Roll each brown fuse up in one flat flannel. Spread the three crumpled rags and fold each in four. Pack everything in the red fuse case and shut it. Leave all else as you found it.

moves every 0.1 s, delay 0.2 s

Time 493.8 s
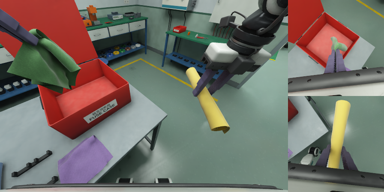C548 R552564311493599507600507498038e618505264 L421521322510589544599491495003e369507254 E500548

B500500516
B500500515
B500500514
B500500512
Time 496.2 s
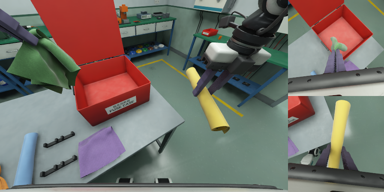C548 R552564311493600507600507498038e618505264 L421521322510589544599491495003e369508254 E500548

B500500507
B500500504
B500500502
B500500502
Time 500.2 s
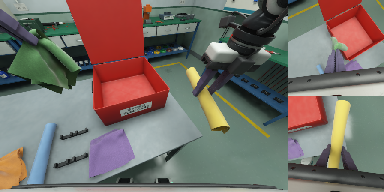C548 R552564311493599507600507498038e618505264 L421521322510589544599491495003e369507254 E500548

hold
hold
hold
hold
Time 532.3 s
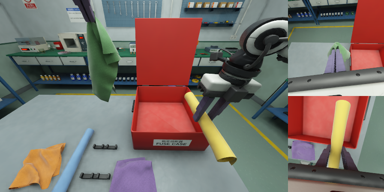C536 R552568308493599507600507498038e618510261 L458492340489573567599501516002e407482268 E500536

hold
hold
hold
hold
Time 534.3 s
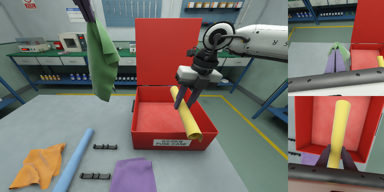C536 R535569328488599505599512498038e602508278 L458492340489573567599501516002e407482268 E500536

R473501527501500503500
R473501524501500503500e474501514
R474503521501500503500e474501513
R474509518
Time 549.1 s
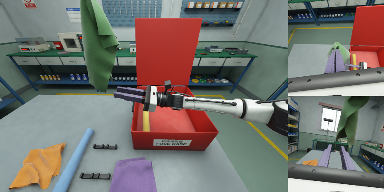C536 R466554335401486510510500600032e594545289 L458478340489573567599501516002e415476265 E500536

R484498501e486499507
R483498502
R483497502
R485498502
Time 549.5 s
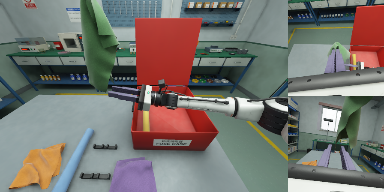C536 R460553336401486510510500600032e588545292 L458478340489573567599501516002e415476265 E500536

R487498502
R490499501
R493499500
hold
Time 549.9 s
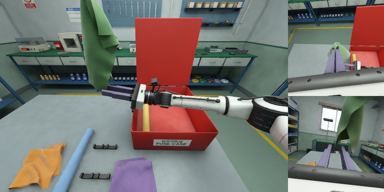C536 R454552337401486510510500600032e584545293 L458478340489573567599501516002e415476265 E500536

hold
R500500500500500500491
R500500500
hold
hold
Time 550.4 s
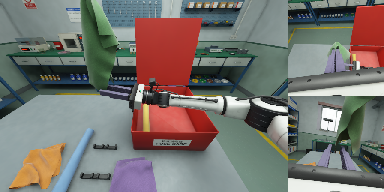C536 R453552337401486510510500600032e583546294 L458478340489573567599501516002e415476265 E500536

R500500500500500500493
hold
R500500500500500500493
hold
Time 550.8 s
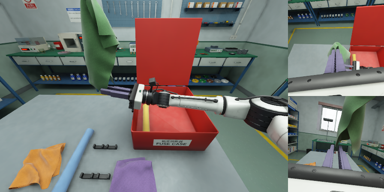C536 R453552337401486510510500600015e583546294 L458478340489573567599500516002e415476265 E500536

R500500500500500500493
hold
hold
hold
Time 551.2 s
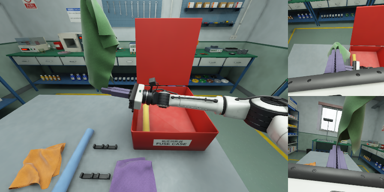C536 R453552337401486510510500600002e583546294 L458478340489573567599500516002e415476265 E500536

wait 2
R507496500500501497500 L497502500500502500500
R513492500500502493500 L495504499499504501500
R516489499500501490500 L493506499499504501500
R517488498500501489500 L492506500499504501500
R518487499499501489500 L490507500499505502500
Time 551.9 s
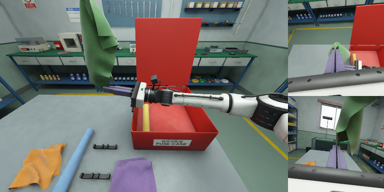C536 R456550337401493512512499599002e588537292 L457480340491574567599501512002e412478265 E500536

R520487499499501489500 L490507499499506502500
R521486499500502487500e507445483 L490508499498506501500
R522485499500502487500e503441479 L489508499498506501500
R522485499500502486500e499443476 L489508500499507502500
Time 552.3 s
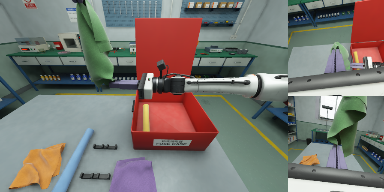C536 R465544336401510514514498599002e593516286 L452483340494574567600504504002e406481265 E500536

R522485498500502486500e495446473 L490508500499507502500
R522485499501502486500 L491510500499507501500
R523484499501502486500 L492510499499507501500
R522484499500502486500e490463471 L493510499499507501500
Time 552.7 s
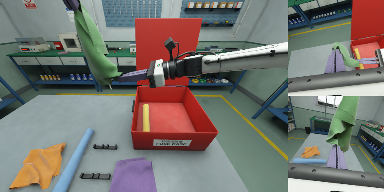C536 R475538336406529517516495599002e592493275 L448487340499576566600506494002e399485265 E500536

R522485499501502486500e490470473 L494510499500507501500
R522486499501502486500e490475475 L496510500500507501500
R521486499501502486500e490479478 L498511500499506500500
R521487499501502485500e489481480 L501512499499507500500
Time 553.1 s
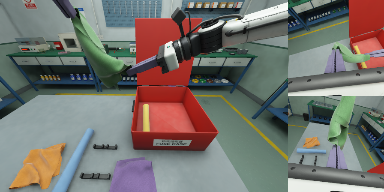C536 R485531335415548520518490598002e588479263 L445491339505576565598508483002e393489264 E500536

R522487499501503485500e489483481 L503514499499507500500
R522486500501503485500e488485482 L506516499499508499500
R524485500502503484500e487487484 L510518499499509498500
R525485499502503482500e488489486 L513520499499509498500
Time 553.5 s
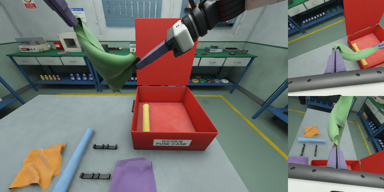C536 R495525334428565524519485597002e583472255 L446497339512577563596508473002e389494264 E500536

R526485499502503482500e490492490 L515521498500509497500
R525484499502503482500e490494493 L516522498500510497500
R525484499502503482500e491496496 L518523499500510497500
R526485499503503481500e491497498 L520524499500510496500
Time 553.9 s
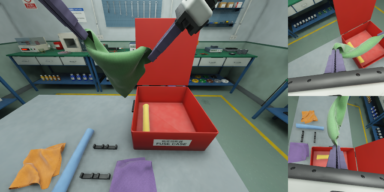C536 R506518334449581529518477596002e579468250 L451506338523576560591504460002e384500265 E500536

R526486499503503482500e492497499 L520524498500510496500
R524486500503503483500e491497500 L520523498501510496500
R523487500503502483500e490497500 L520523498501510495500
R522487499503502484500e490498500 L519522498501509495500
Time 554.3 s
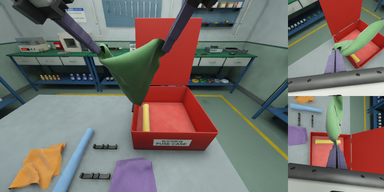C536 R518511334474590534515469594002e575467249 L460516338536574556584500446002e381507267 E500536

R521488499503502485500e492499501 L519520498502508496500
R519489499503502486500e494500502 L518518498502508496500
R516490500503501488500e496500502 L516517499501507496500
R514492500502501490500e496500501 L514515499501506497500
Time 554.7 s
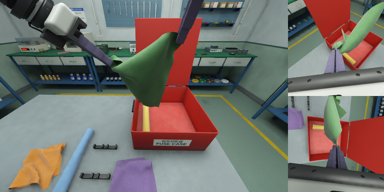C536 R527505333497592539510462592002e572466250 L469526337548570553576496435002e379513267 E500536

R512494500501501492500e497499501 L512513499502505498500
R509495500501500494500e499500501 L508509499502503498500
R505497500501500495500e500501502 L505506500501502499509
Re502502503
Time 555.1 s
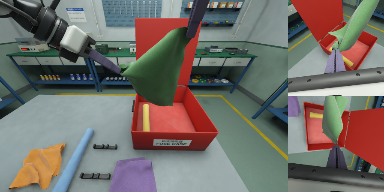C536 R533502333510591541505458591002e571466250 L475532336555567550570495429002e378517268 E500536

R501500500 L501501500
R501500500
hold
hold
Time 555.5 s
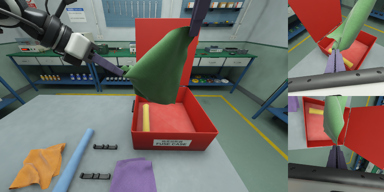C536 R534502333513590542504458590002e571467251 L476533336556566549569495428011e378517268 E500536

L500500500500500500514
hold
L500500500500500499507
L499501500500501499500
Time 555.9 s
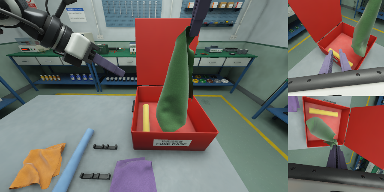C536 R534502333513590542504458590002e571467251 L476533336556566549569495428025e378517268 E500536

L498503498500502499500
L495507496502504496500
L492511493503507494500
L489516490504510491500
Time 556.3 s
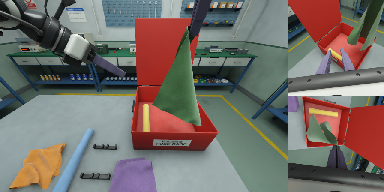C536 R534502333513590542504458590002e571467251 L475534336558565548568494427032e375520266 E500536

L488519489505512490500
L487520489506512489500
L488519489506511489500
L489516490506509491500
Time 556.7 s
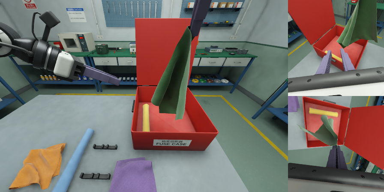C536 R534502333513590542504458590002e571467251 L470542331573553542555491417032e367532254 E500536

L491512492505507493500
R500500500501500500500 L495507496503504496500
hold
hold
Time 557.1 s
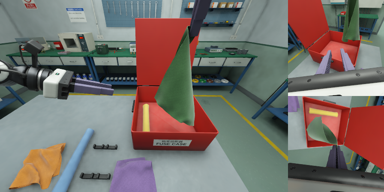C536 R534502333513590542504457590002e572467251 L465548328584540537543491410032e363537245 E500536

hold
hold
hold
hold
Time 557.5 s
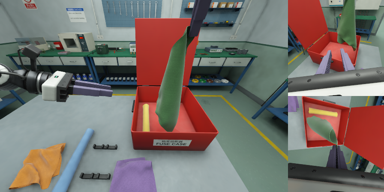C536 R534502333513590542504457590002e572467251 L465548328584539536543492410032e363537245 E500536

hold
hold
hold
hold
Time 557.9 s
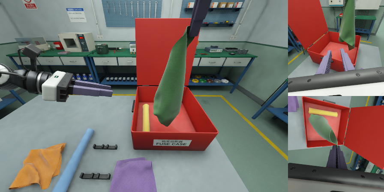C536 R534502333513590542504457590002e572467251 L465548328584539536543492410032e363537245 E500536

hold
hold
hold
hold
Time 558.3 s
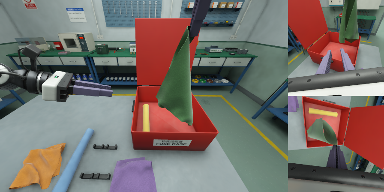C536 R534502333513590542504457590002e572467251 L465548328584539536543492410032e363537245 E500536

hold
hold
hold
hold
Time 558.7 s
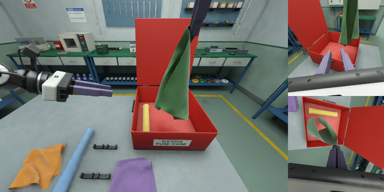C536 R534502333513590542504457590002e572467251 L465548328584539536543492410032e363537245 E500536

hold
hold
hold
hold
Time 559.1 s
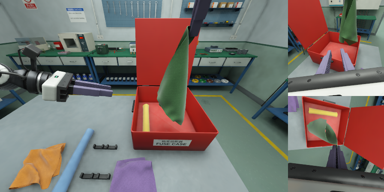C536 R534502333513590542504457590002e572467251 L465548328584539536543492410032e363537245 E500536

hold
hold
hold
hold
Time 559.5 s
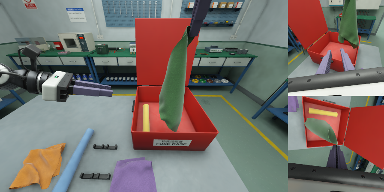C536 R534502333513590542504457590002e572467251 L465548328584539536543492410032e363537245 E500536

hold
hold
hold
hold
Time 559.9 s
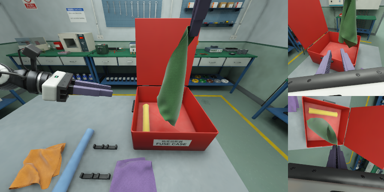C536 R534502333513590542504457590002e572467251 L465548328584539536543492410032e363537245 E500536

hold
hold
hold
hold
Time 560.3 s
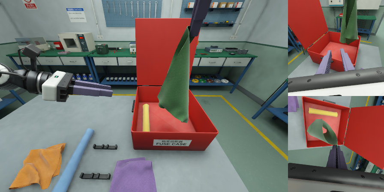C536 R534502333513590542504457590002e572467251 L465548328584539536543492410032e363537245 E500536

hold
hold
hold
hold
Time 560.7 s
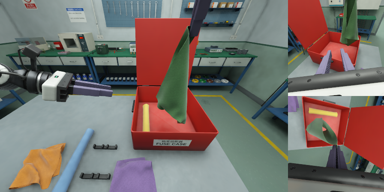C536 R534502333513590542504457590002e572467251 L465548328584539536543492410032e363537245 E500536

hold
hold
hold
hold
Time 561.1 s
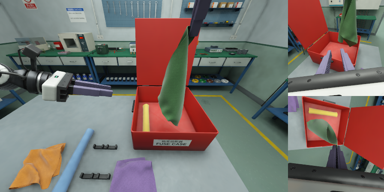C536 R534502333513590542504457590002e572467251 L465548328584539536543492410032e363537245 E500536

hold
hold
hold
hold
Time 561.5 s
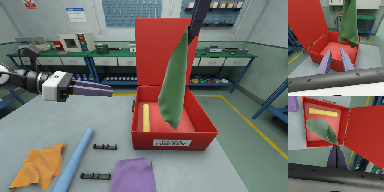C536 R534502333513590542504457590002e572467251 L465548328584539536543492410032e363537245 E500536

hold
hold
hold
hold
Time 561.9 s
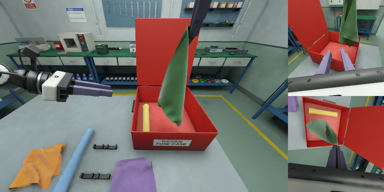C536 R534502333513590542504457590002e572467251 L465548328584539536543492410032e363537245 E500536

hold
hold
hold
hold
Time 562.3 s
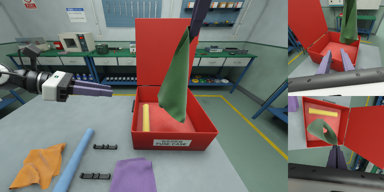C536 R534502333513590542504457590002e572467251 L465548328584539536543492410032e363537245 E500536

hold
hold
hold
hold
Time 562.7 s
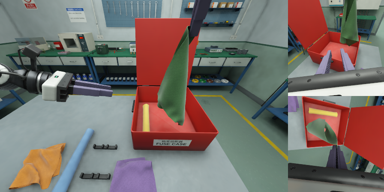C536 R534502333513590542504457590002e572467251 L465548328584539536543492410032e363537245 E500536

hold
hold
hold
hold
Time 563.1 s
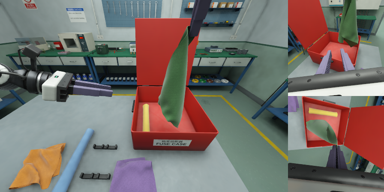C536 R534502333513590542504457590002e572467251 L465548328584539536543492410032e363537245 E500536

hold
hold
hold
hold
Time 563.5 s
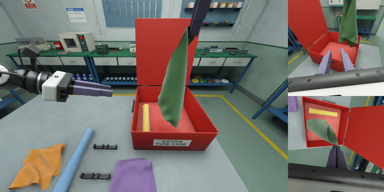C536 R534502333513590542504457590002e572467251 L465548328584539536543492410032e363537245 E500536

hold
hold
hold
hold
